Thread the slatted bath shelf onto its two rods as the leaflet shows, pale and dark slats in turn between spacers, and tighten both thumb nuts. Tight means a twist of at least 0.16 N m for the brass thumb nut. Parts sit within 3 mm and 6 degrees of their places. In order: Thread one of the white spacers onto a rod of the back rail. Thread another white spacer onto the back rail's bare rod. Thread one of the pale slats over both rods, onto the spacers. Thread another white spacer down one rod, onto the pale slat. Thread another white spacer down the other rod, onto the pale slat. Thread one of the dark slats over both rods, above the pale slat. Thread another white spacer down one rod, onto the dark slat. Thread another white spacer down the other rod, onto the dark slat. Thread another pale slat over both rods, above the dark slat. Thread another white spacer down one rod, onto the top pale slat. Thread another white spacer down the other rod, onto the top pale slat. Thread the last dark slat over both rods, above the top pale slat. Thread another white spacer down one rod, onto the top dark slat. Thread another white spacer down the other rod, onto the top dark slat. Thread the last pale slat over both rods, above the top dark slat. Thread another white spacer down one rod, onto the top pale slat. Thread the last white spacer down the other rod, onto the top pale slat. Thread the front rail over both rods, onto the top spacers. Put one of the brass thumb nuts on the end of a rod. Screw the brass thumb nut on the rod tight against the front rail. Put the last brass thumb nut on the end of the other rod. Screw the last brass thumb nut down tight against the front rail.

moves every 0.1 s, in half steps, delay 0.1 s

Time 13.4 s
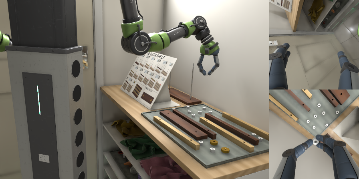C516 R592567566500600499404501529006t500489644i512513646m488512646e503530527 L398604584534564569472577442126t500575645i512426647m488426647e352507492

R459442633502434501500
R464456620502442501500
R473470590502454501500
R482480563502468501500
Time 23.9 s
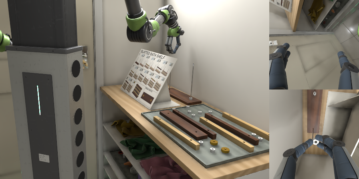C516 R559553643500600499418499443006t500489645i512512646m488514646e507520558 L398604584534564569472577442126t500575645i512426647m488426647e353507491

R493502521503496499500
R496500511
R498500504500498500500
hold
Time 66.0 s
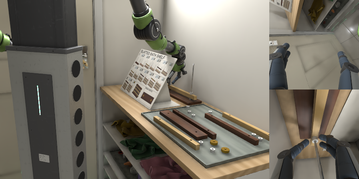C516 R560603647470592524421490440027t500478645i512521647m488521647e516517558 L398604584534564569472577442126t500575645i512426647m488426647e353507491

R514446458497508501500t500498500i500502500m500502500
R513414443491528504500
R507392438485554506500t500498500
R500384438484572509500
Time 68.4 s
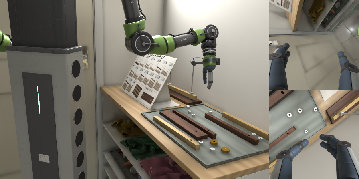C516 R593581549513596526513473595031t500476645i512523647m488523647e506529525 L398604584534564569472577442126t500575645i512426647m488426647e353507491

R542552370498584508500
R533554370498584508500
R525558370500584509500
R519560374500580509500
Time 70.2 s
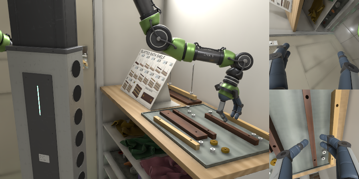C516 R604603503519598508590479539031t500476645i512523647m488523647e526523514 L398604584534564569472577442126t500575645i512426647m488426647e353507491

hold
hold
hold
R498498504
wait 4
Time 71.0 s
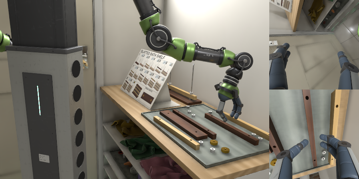C516 R604603503519598508589479539031t500476645i512523647m488523647e525523514 L398604584534564569472577442126t500575645i512426647m488426647e353507491

R497520501
R498540499
R498550499
R500546500t500504500i500495500m500496500
R499530502t500505500m500495500
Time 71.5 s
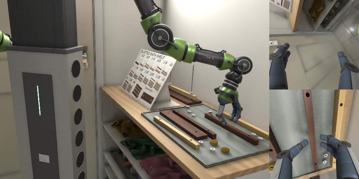C516 R604609503519598509589479539031t500476645i512523647m488523647e527522513 L398604584534564569472577442126t500575645i512426647m488426647e353507491

R499516502t500505500i500495500m500495500
Rt500505500i500494500m500495500
Rt500505500i500494500m500495500
Rt500501500i500494500m500495500
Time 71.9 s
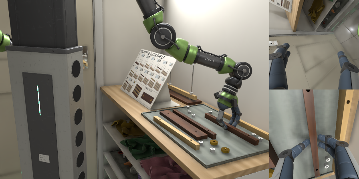C516 R604613503519598508589479539020t500481645i512518647m488518647e529521513 L398604584534564569472577442126t500575645i512426647m488426647e353507491

Rt500499500i500499500m500495500
Rt500504499i500496499m500497499
R497494501t500513495i500491496m500493497
R494468503500496500500t500520492i500486494m500488495
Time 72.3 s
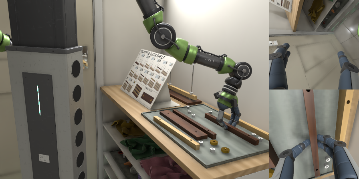C516 R604613503519598508589479539016t500482646i512515647m488515647e530521513 L398604584534564569472577442126t500575645i512426647m488426647e353507491

R489436508500486500500t500520491i500485493m500486494
R477418522501464498500i500485494
R463414534503440499500
R453418545503424499500
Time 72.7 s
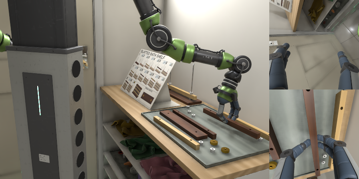C516 R602605505519598510586479546013t500484645i512514647m488514646e524524514 L398604584534564569472577442126t500575645i512426647m488426647e353507491

R450420550503418499500
R448424554503416499500
R447426555503414499500
R445426559503414499500
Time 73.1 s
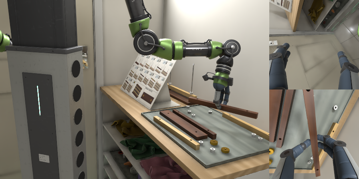C516 R594591513513597519557477579012t500484645i512514647m488514646e511528517 L398604584534564569472577442126t500575645i512426647m488426647e353507491

R444426561502414501500
R444424565502416501500
R444422570502416501500
R445420579502416501500
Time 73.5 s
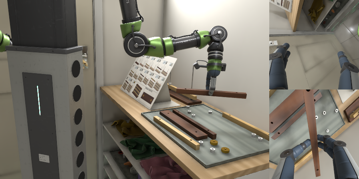C516 R585579523502597524511476596012t500484645i512514647m488514646e501530519 L398604584534564569472577442126t500575645i512426647m488426647e353507491

R448418590503414499500
R457416604504414500500
R465418618507416499500
R479424630510416499500
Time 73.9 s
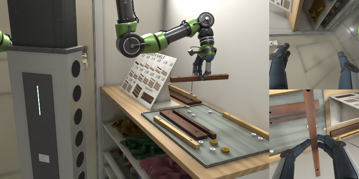C516 R576565538490597523464475590012t500484645i512514647m488514646e496531520 L398604584534564569472577442126t500575645i512426647m488426647e353507491

R490434638512416500500
R497444642512416502500
R497456642510416503500
R495468643508416502500
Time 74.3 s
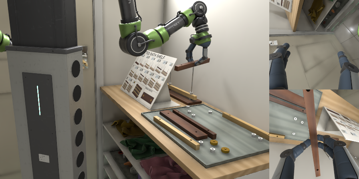C516 R573554561479596520425472560012t500485645i512514647m488514646e501530525 L398604584534564569472577442126t500575645i512426647m488426647e353507491

R491478646504416500500
R486488647502416496500
R479498650500416496500
R474508652499418493500
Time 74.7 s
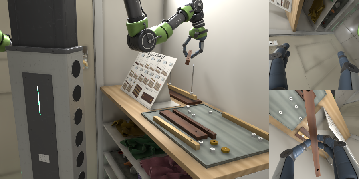C516 R572549585471595509406470517012t500485645i512514647m488514646e509527535 L398604584534564569472577442126t500575645i512426647m488426647e353507491

R470516650499422490500
R470518630500436488500
R473518604500450488500
R480514569500468491500
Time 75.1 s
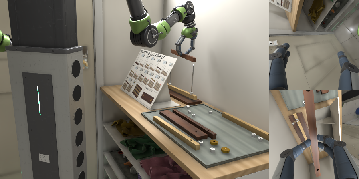C516 R568552609475597494407475473012t500485645i512514647m488514646e512523547 L398604584534564569472577442126t500575645i512426647m488426647e353507491

R487510541503482495500
R493506521502490496500
R495504513502494496500
hold
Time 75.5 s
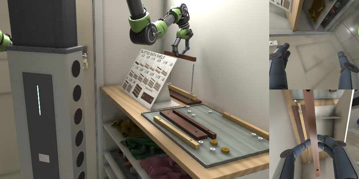C516 R565554619480598491411478459012t500485645i512514647m488514646e511522551 L398604584534564569472577442126t500575645i512426647m488426647e353507491

R497500505503498499500
R497498501
hold
R499498497500500500500
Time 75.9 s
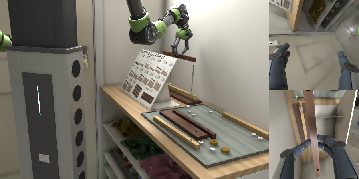C516 R565554620481598491412479458012t500485645i512514647m488514646e511522551 L398604584534564569472577442126t500575645i512426647m488426647e353507491

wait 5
R497496496t500517493m500485494
hold
hold
hold
R513502505502500496500
R526506510503500495500
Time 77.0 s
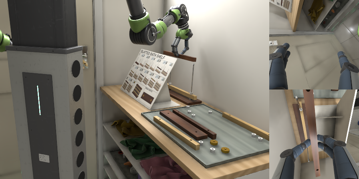C516 R565554620481598491412479458012t500484645i512514647m488514646e511522551 L398604584534564569472577442126t500575645i512426647m488426647e353507491

R532510513504502493500
R526516510
R515518506503502495500
R506520501
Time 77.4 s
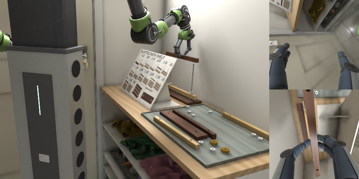C516 R569556622484598493411482458012t500484645i512514647m488514646e512521552 L398604584534564569472577442126t500575645i512426647m488426647e353507491

R501518498
R499518497
R499520497
R498518499
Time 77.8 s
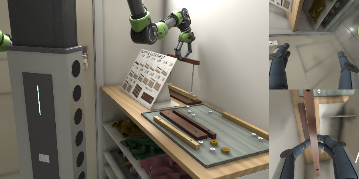C516 R571560622485599493411484458012t500484645i512514647m488514646e512521552 L398604584534564569472577442126t500575645i512426647m488426647e353507491

R498512499
hold
hold
hold
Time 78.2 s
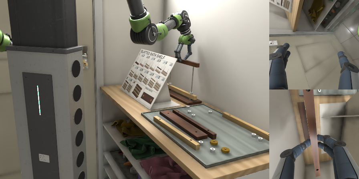C516 R571562622485599493411484458012t500484645i512514647m488514646e512522551 L398604584534564569472577442126t500575645i512426647m488426647e353507491

R499514497
R497532496
R497558496
R499574497
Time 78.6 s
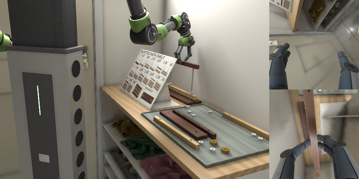C516 R571566622485599493411484458012t500484645i512514647m488514646e511522551 L398604584534564569472577442126t500575645i512426647m488426647e353507491

R499588497500498500500
R499594497
R496598498
R496596498
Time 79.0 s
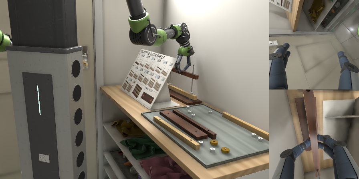C516 R571581622485599493411483457012t500484645i512514647m488514646e511522550 L398604584534564569472577442126t500575645i512426647m488426647e353507491

R496588498
R499576497
R499556497
R499536497
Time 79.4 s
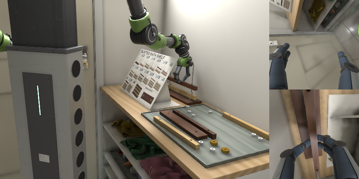C516 R571596622485599493411483457012t500484645i512514647m488514646e511522551 L398604584534564569472577442126t500575645i512426647m488426647e353507491

R498516499
R498506499t500513495i500489496m500489495
Rt500504499i500496499m500496499
Rt500499500i500501500m500501500
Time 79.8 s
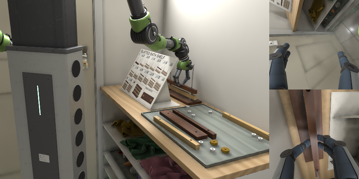C516 R571600622485599493411484457013t500484645i512514647m488514646e512521551 L398604584534564569472577442126t500575645i512426647m488426647e353507491

Rt500498500i500502500m500502500
Rt500497500i500503500m500503500
Rt500496500i500504500m500504500
Rt500493500i500507500m500507500
Rt500495500
